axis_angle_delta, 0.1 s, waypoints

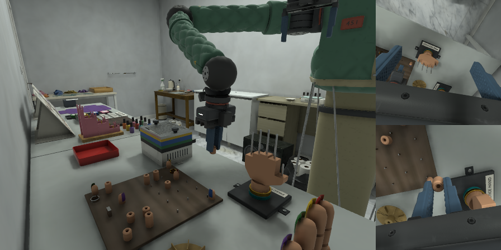R 705 -278 950, -2 -8 -100, -98 20 0, 17. L 441 -134 1262, 0 0 -100, 0 100 0, 110. Base. Camera 1161 31 1167, -72 -64 -27, -66 75 -2

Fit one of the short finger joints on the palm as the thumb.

right position: -0.6 2.6 1.9; rotation: -0.12 -0.70 0.70 0.4; gripper: 0.0
left position: 0.0 0.0 0.0; rotation: -0.66 -0.75 0.00 0.1
base: 0.0 -0.1 0.0
